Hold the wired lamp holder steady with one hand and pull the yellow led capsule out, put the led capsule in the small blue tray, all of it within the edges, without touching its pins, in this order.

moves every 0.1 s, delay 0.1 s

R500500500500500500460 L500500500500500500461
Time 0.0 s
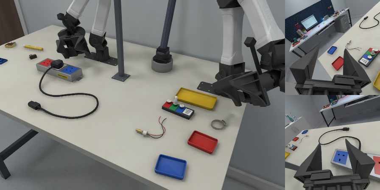C536 R420601468499522402401512503075 L552591384410516460474555579075

R497499498501498502460 L496502500497502497500
R491496495504495504460 L490505499493504493500
R483494491506492507479 L482509498487508488500
R476493487509489510500 L475513499481512484500
R471493483510486512500 L471515498478515481500
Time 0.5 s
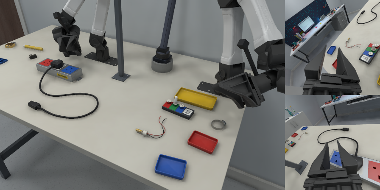C536 R416600466505527404400506496028 L547593384409521464486566574036

R471494480510485513500 L470515497477516480500
R471497476510486514500 L471514497476517481500
R471498472509486515500 L472514497476519482500
R470499469508486515500 L474514497477520483500
R471499466508486515500 L475515498477520484500
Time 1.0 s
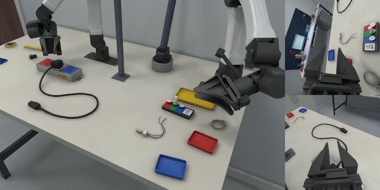C536 R403598455519544412405487472028 L534600383410538479527587542036

R471501465507487516500 L477515498477521485500
R473503463506487516500 L477515498477522486500
R476505462505487515500 L479514499478522487500
R480506461505488515500 L480514500478523487500
R484507459504488515500 L481513499479524488500
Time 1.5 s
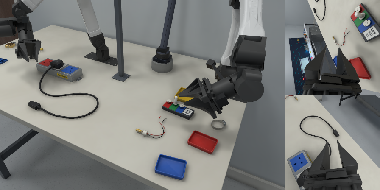C536 R391599439527558423418471450028 L523606382416554494554584494036

R487507457503489515500 L482513498479524489500
R489507455503489515500 L483513498479525490500
R493509455503489514500 L484512498479526490500
R497510455502489513500 L484510497480526491500
R500511455501489513500 L485510498480527492500
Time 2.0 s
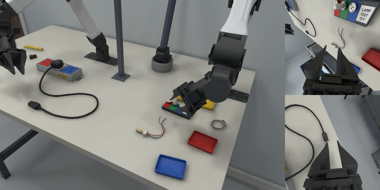C536 R388603420527569433438459433028 L516612382427568506554564445036

R501511454500490513500 L486510498480528492500
R504511455500490513500 L488511498481528493500
R508510457500490512500 L489510497482528493500
R511510458499490511500 L489510498483528494500
R515510458499491510500 L489509497483529495500
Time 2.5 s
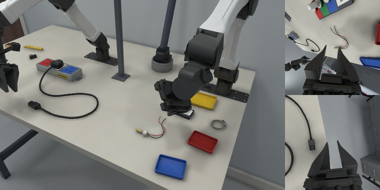C536 R391608401525575439459451423028 L510616382441579515526536411036

R520510459498491510500 L489509498483530495500
R523509462498491509500 L490509497484530495500
R526507466498492507500 L491509497485530495500
R527505470498493506500 L492508497486528496500
R527503475499494504500 L493506498488525497500
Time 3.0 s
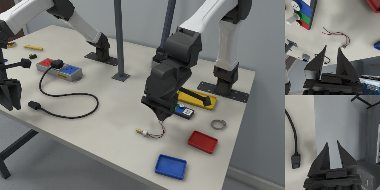C536 R402613384525577442480445419028 L506621381457588519480512403036

R524502482500496502500 L494505498490520498500
R519502488500497500500 L495503498493514499500
R513501492 L496502498495509500500
hold
hold
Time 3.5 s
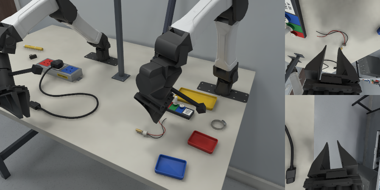C536 R412614378527578443489444418028 L505622382466592520454502411036

R500501499
hold
L494501494
L490504490
L485506486498498501500
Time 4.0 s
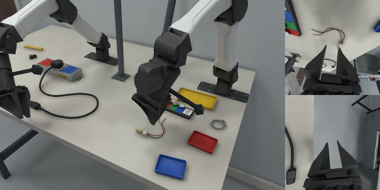C536 R412614378527577443488444418028 L505623381466592520453502412036

L482509485497499502500
L482513486497500502500
L483516489497500502500
L486518492
L489517495498500502500
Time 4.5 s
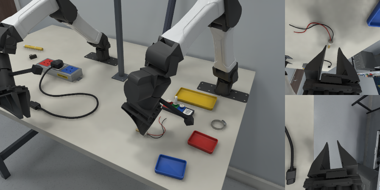C536 R412614378527578443488444418028 L498628376465592518453499412036

L493514497
L491513496498501502477
L487512491
hold
hold
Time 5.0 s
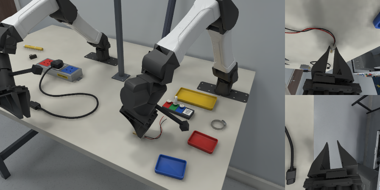C536 R412614378527578443488444418028 L497633377466592520454502411016

hold
L498502496497501501496
hold
hold
R511501497501498500500 L499494499500499500500
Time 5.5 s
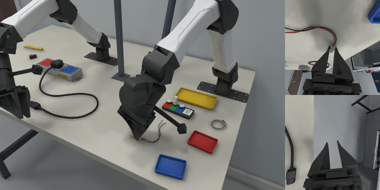C536 R412614378527578443488444418028 L496633376464592517453498412016

R525501494501495500500 L499487499502495500500
R542501492501491500500 L499484499506488499500
R555502492501488500500 L499485500510482499500
R561501494502487500500 L500486500513479498500
R562501496502487500500 L501488501514478498500
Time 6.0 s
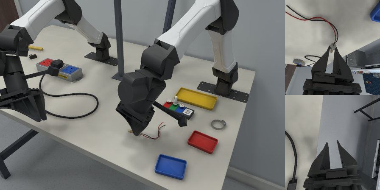C536 R429614375534578447498445417028 L495627375462590519469506405016

R563501499501486500500 L501490501514477498500
R564502502501486500500 L501491502514476498500
R564502506501486500500 L501492501514477498500
R565500507501487500500 L501492500514477499500
R565499509501487500500 L501493500513477499500
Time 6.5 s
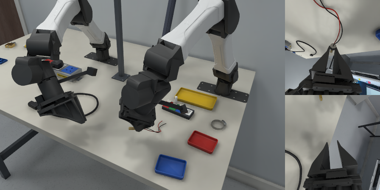C536 R459614376545579458517446418028 L496623376457587524506529404016

R563499510500487500500 L501493500513477498500
R557499511500488500500 L501494500512479498500
R548499510499490500500 L500495500511483499500
R537499506498493500500 L500497501508487500500
R527499502498496500500 L500499501506490500500
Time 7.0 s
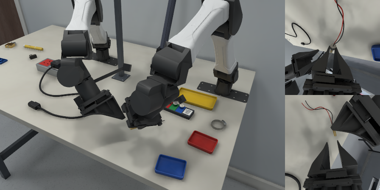C536 R485614380552578467532445423028 L496620376451583525536546419016

R516499500
R507499499 L499499500502497500500
hold
hold
L500499500
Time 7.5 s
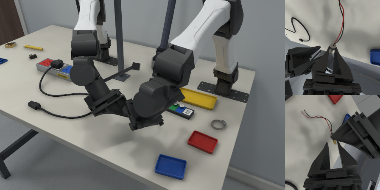C536 R491613380553578467534444424028 L496620376449583524542548423016

R499501499500500501500
R498504495498499503500
R497507492497499505500
R498512489496499507500
R499514488496499507500
R502514489497498505500
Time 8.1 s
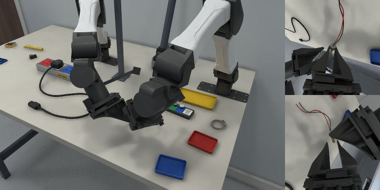C536 R490616377549580464539444427028 L496620376449583524542548423016

R503512492
R503509494499500501500
R502507496
hold
hold
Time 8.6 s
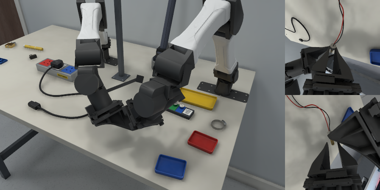C536 R491621374547580463541443429028 L496620376449583524542548423016

hold
R500502500500500500480
hold
hold
hold
R500501500
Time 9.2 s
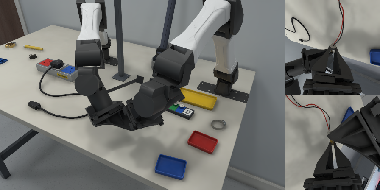C536 R491621374547580463541443429009 L496620376449583524542549423016

R500501500500500500497
hold
hold
R495502497500501501500 L502500502501500499500
R490502494499502502500 L504500504502500498500
R487502492498503503500 L507500506503500497500
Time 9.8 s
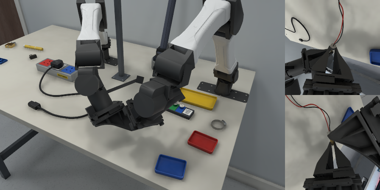C536 R491621374547580463541443429009 L496620376449583524542548423016

R482502489498504504500 L510500509504500496500
R477503486497504505500 L513501511505500495500
R473503484497505506500 L516502514506499493500
R471504482496506507500 L519502516508499491500
R476503486497505505500 L515501513
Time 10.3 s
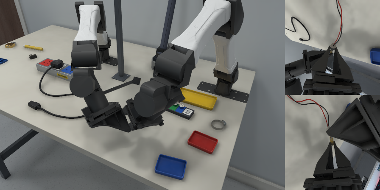C536 R485621371544581461540443428009 L498620377450583525543549424016

R484502491498502503500 L510500508504500496500
R489501493498501502500 L507500505
R493501495 L504500503
hold
hold
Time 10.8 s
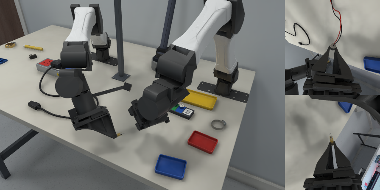C536 R478622367538581456540443428009 L502621381455584530546551427016

R499501500
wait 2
R494502505502502501500 L500500499496506500500
R488504512505504502500 L497501498492512501500
R481505520508506502500 L495502496488520503500
R476505525510507502500 L494504495485525505500
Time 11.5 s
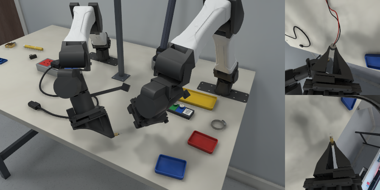C536 R475623369535584458538446425009 L501621380457585529538547420016

R473507528512509503500 L494505495483529505500
R473507529514510503500 L494507496482529505500
R473509529515511503500 L495507496482529505500
R475510527516511503500 L496508497483529506500
R478510524516512504500 L497509497483529506500
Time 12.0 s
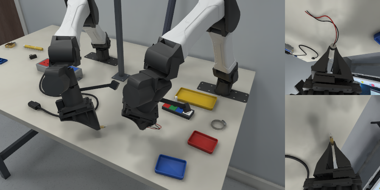C536 R463627382526592472528465411009 L499624378462590524493523403016

R482509521515512504500 L497510497483528505500
R487509516513510503500 L498509497485525504500
R491510511510507502500 L499509498488519503500
R494511507 L499512499493512502500
R496511505 L499515500
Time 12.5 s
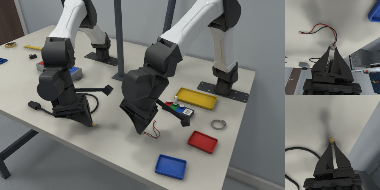C536 R456631390518598488515485402009 L498629377464592517455499411016

R497509503501501500500 L500514500
R498505502501501501515 L501511500499500500516
R497505501 L500507500
hold
hold
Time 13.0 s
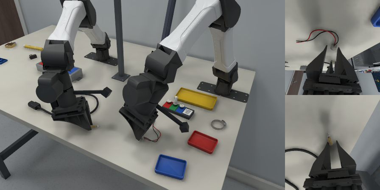C536 R456633389519597487513484402024 L497633377464592516453497412032

R497503507 L500499499
R495493507 L498490500
R490482506 L493481502500499500500
R477471503502503501500 L479475506500493501500
R462466499499507502500 L465474510500485501500
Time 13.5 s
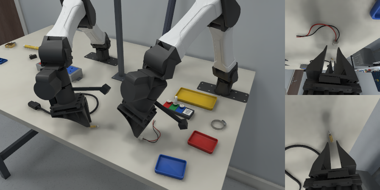C536 R454628390519598489513486402024 L496629378463592516454497411032

R450473498497510502500 L454481513500481502500
R443481498496512502500 L449490515501480502500
R438488499496513502500 L446498516501481502500
R439491500496513501500 L447503516501482502500
R444493501496512501500 L451507514500483502500
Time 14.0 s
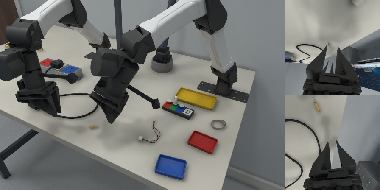C536 R429618389514597481496481402024 L473623384457590505481497402032

R453495503496510501500 L459509511500484502500
R464496504497507501500 L468507508500487501500
R474496504498505501500 L476506506500490501500
R486497502499503501500 L485503503500494501500
R494499501
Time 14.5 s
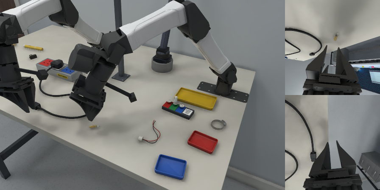C536 R411616390509596475483477404024 L457626388456589496503497400032

hold
L499500500
hold
L501502498
L504507496500499498500
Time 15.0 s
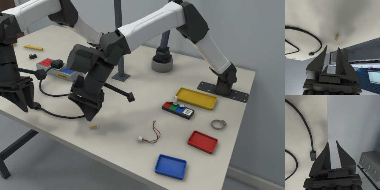C536 R410616390509596475482477404024 L456626389455589496504498400032

L506513494500499496500
L506518494501500495500
L503519495501500496500
L501515497
L499511499500500499500
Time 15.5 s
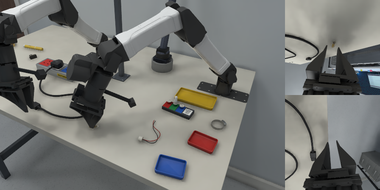C536 R410616390509596475482477404024 L458632386460592497505498400032

hold
hold
L500502499
L500502499499500500476
hold
hold
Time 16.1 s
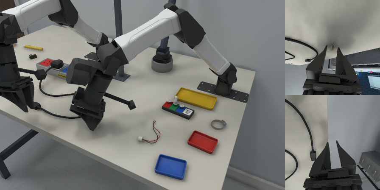C536 R410616390509596475482477404024 L458634387461592497505499400023

hold
hold
L500501497499500499497
hold
hold
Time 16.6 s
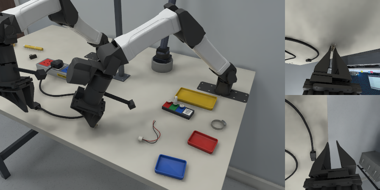C536 R410616390509596475482477404024 L458634387461592498505499400009

hold
L507490494
L515478489498501500500
L530471478
L543472469499501500500
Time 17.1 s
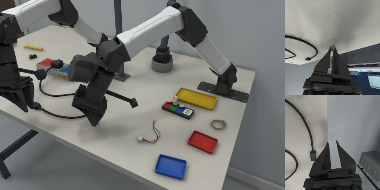C536 R410616390509596475482477404024 L461629384460592497504498400009

L553478464499502500500
L558482462
L560488460500502500500
L559491459
L560495459500502500500
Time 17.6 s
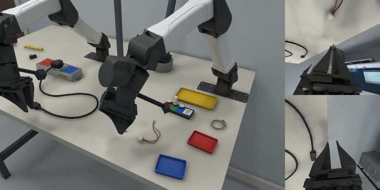C536 R410616390509596475482477404024 L486621366460591496502496400009

L560500460
L554503464
L547504470500501500500
L536504477
L526505484500501501500
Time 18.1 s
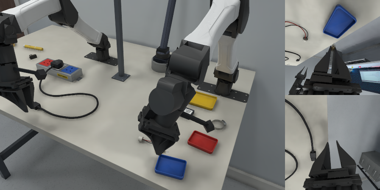C536 R410616390509596475482477404024 L511621349460591496501496400009

L515504491500501501500
hold
hold
hold
L499506503
L498512506500501500500
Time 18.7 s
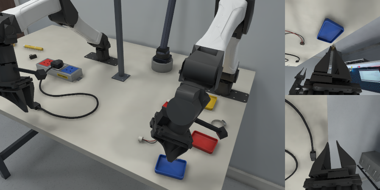C536 R410616390509596475482477404024 L516622346459591496500495400009

L498517507
L498520507
L499520505
L499516503
L499511501
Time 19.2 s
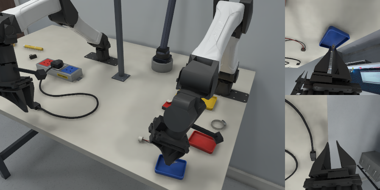C536 R410616390509596475482477404024 L516630349459591496499496400009

L500508500500500500514
hold
hold
hold
L500500500
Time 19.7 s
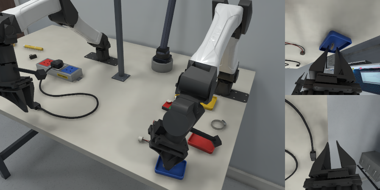C536 R410616390509596475482477404024 L516633349459591496499495400023

L501494501
L503487502499500500500
L506475505496500503500
L509467508492500506500
L514465514489501508500
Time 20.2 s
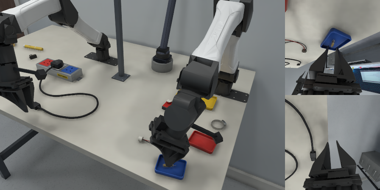C536 R410616390509596475482477404024 L517629350458591494499493400023

L517468519488501508500
L517475519490500507500
L513483516492500505500
L507491511
L503497506
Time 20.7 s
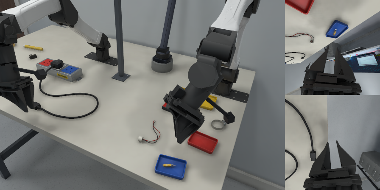C536 R410616390509596475482477404024 L523615357448583479501476403023

hold
hold
hold
hold
hold
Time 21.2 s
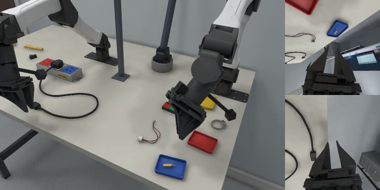C536 R410616390509596475482477404024 L524615358448582479501475403023

hold
hold
hold
hold
hold
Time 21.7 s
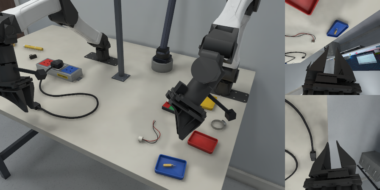C536 R410616390509596475482477404024 L524615358448582479501475403023

done
